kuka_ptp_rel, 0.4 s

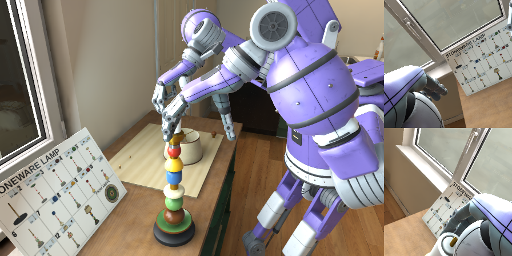R joints 136 30 -96 111 78 -76 95, 480 4 434, 2 22 -98, 99 -10 0, 31, tips 15 22 124, 24 68 125, 6 70 125, -10 42 56. L joints 94 47 -31 102 75 -105 17, 493 230 482, 0 0 -100, -91 42 -1, 96, tips 15 12 123, 21 -106 124, 4 -106 125, -13 -107 122. Torso joints 492. Base. Camera 675 669 722, -31 -84 -44, -94 34 3

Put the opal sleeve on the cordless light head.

R: PTP_REL {A1 -0.54, A2 0.00, A3 -0.29, A4 0.42, A5 -0.76, A6 0.24, A7 0.55}
R: GRIP(16.6)
R: SET_thumb({thumb_x -0.7, thumb_y -2.2, thumb_z 0.1})
R: SET_index({index_x -0.1, index_y 1.5, index_z 0.4})
R: SET_middle({middle_x 1.1, middle_y 0.8, middle_z 0.1})
R: SET_ring({ring_x 0.0, ring_y 1.0, ring_z 0.1})
